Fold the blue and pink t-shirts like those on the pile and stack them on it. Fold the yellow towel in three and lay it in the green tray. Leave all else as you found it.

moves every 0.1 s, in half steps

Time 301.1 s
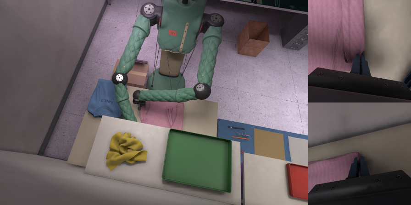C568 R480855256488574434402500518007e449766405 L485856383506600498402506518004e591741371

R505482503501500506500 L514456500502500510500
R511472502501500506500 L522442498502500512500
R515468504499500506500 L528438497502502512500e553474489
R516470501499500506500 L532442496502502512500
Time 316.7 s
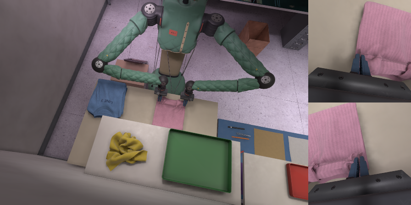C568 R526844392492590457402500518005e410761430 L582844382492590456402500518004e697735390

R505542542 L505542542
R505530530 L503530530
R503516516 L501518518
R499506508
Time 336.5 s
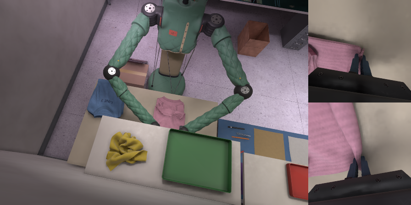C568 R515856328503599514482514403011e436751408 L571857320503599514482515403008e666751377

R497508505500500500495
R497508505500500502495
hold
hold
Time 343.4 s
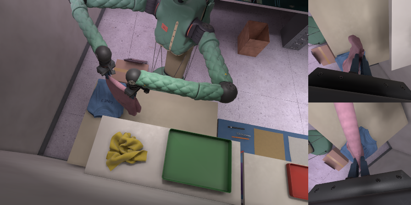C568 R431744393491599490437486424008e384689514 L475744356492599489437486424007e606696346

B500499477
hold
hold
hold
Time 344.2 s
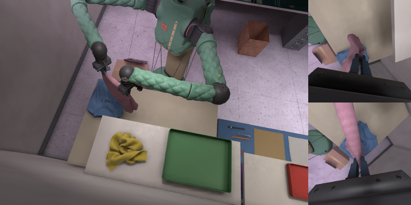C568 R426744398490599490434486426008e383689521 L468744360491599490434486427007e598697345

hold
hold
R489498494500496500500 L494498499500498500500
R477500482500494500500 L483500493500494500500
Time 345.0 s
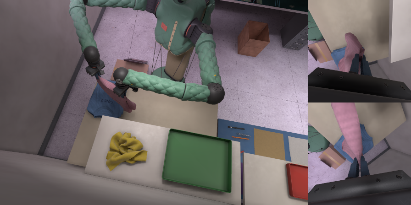C568 R415746389492599490442487420008e383692517 L460746356492599489441486420007e590697345

R443502455498482500500e509520458 L457502485500482500500e444502504
R445500455498484500500e511518456 L459502485498484500500e442500506
R445502453498484500500e512522451 L459500485498484502500e440504506
R443504453500484500500 L458502483500484502500e442510506
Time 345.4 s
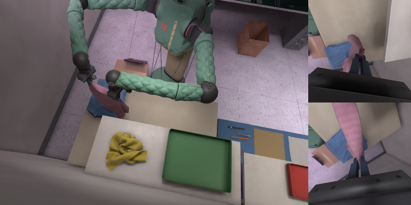C568 R403747379493599488452486413008e385695511 L451747352494599488452486414007e581696346

R443504451500482500500 L456504483500482500500
R441502453498482500500 L456504481498482500500
R443504453498482502500 L456504483498484500500
R443502455498484502500 L459502485500484500500
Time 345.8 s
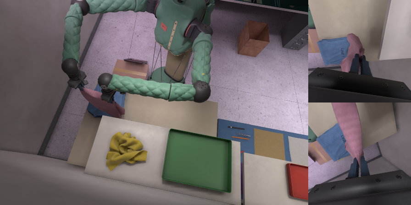C568 R390749369495599488463487408008e387698503 L442749348495599487462486408007e572696348

R445500453498484500500 L459500485500482500500
R443500453498484500500 L458500483498482502500e438506515
R445504453498482500500 L458502483498482502500
R445504455498482502500 L458502483498484500500
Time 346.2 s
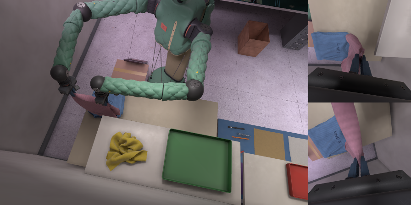C568 R378750358497599487474487404007e392702493 L433750344497599487474486404007e562696350

R455500463498486502500 L467502487500486500500
R469500473500490502500 L476500492500490500500
R486498488
L498494502498498502500
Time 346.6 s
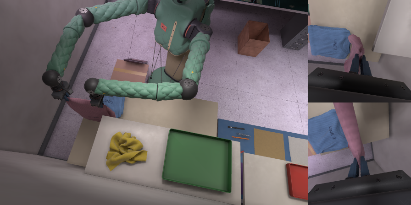C568 R371751352498599487482487403007e396704486 L427751341498599487481487403007e557697352

R501494504498500500500 L503496504498498502500
L501496504
hold
hold
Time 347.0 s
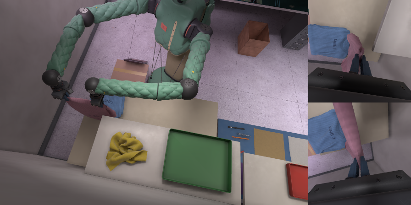C568 R371751352498599486482486403007e396704486 L427750342497599486482486403007e557697351

hold
L502496502
R502494502 L502496502
hold
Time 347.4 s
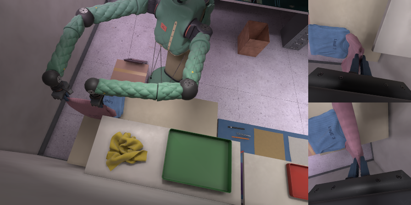C568 R371751352498599486481486403007e396704486 L427751341497599486482486403007e557697351

hold
hold
hold
hold
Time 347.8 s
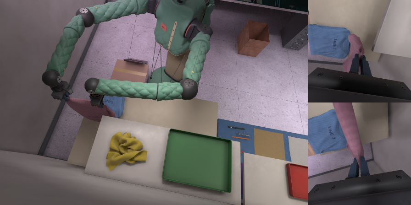C568 R371751352498599486482486403007e396704485 L427751341497599486482486403007e557697351

hold
hold
hold
hold
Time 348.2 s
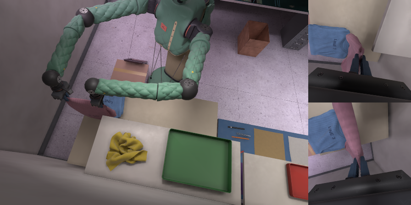C568 R371751352498599486482486403007e396704485 L427751341497599486482486403007e557697351

hold
hold
hold
hold
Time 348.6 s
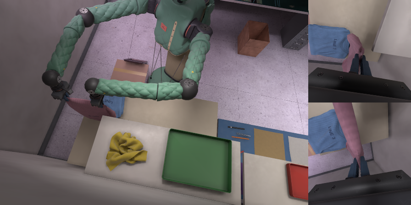C568 R371751352498599486482486403007e396704485 L427751341497599486482486403007e557697351

hold
hold
hold
hold
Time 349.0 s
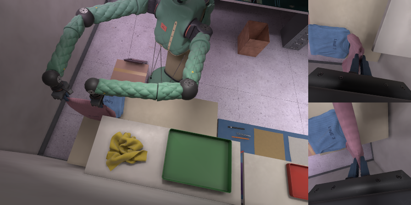C568 R371751352498599486482486403007e396704485 L427751341497599486482486403007e557697351

hold
hold
hold
R502510502498500500500 L502508500498498500500
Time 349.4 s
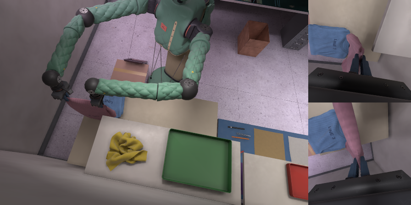C568 R371751351498599486481486403007e396704485 L427751341497599486482486403007e557697351

R502526500494500501500 L502524498494498501500
R500544498490500502500 L500544498490500502500
R500554498488498502500e497540494 L500556500488500502500e480528500
R501560504488498502500 L501562504488500502500e480530500
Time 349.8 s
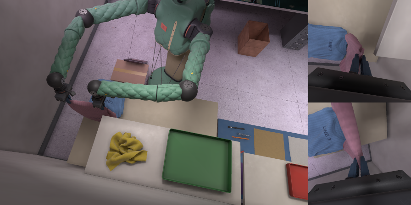C568 R371761351497598480482480404007e393708488 L427761340496598479482479404007e557700351

R504560511486500502500 L502558510488500502500e482526501
R506554523488500502500 L506554521488500502500
R508550533490500502500 L508548533490500502500
R510536545492500501500 L510538547492500501500
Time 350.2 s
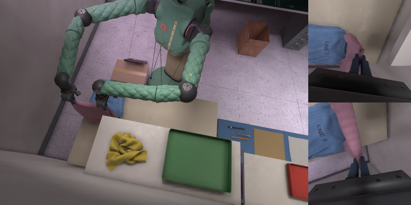C568 R372773355495596473482472406007e388714497 L428773345495596472482472406007e557703350

R512526555494500501500 L512526557
R513520563 L513520561496498503500
R513520563498500500500 L513520561e482514503
R513524561498500500500 L512526559496500501500e480516503
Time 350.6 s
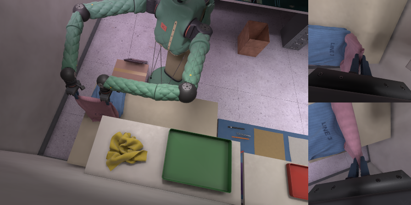C568 R374778368494595470482469406007e381716510 L430778357494595470483469406007e557704350

R512528557496500501500 L512528557e478518504
R512534555 L514534556498500500500e478522504
R512532555498500500500 L512532555498500500500e473518507
R513532553 L511532553498500500500e473520507
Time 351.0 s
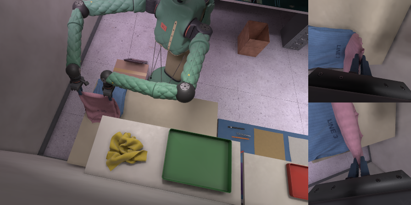C568 R376785379494595468482467407007e377719522 L432785368494595468482467407007e555705350

R514532554498498500500 L514534554496500501500e474526504
R514534554496498501500 L516536554e474528504
R513534553 L513536551
R513540553498500500500 L513536551498498500500
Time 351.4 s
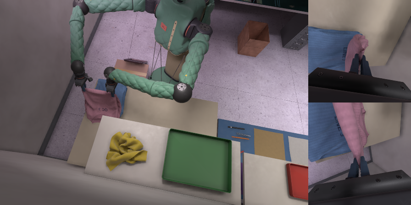C568 R378793390493594466483466408007e375722533 L434793379494594466483466408007e552708351

R512538547498500498500 L513536549496500501500
R511530539498500500500 L511532541
R509520527498500500500 L507522527
R507508515 L507510515
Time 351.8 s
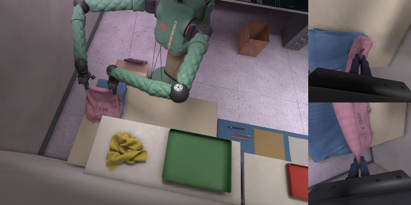C568 R379799397494593465483464408007e373726541 L435799387494593465482464408007e548712352

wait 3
L502496500
hold
R504496501
L504494499
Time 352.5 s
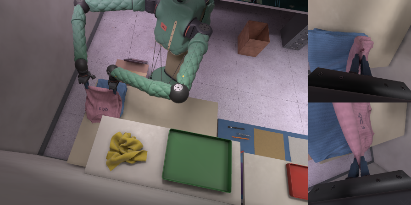C568 R379799397494593465483464408007e373726542 L435799387494593465482465408007e548712352

hold
R504496499
L504498501
hold
hold
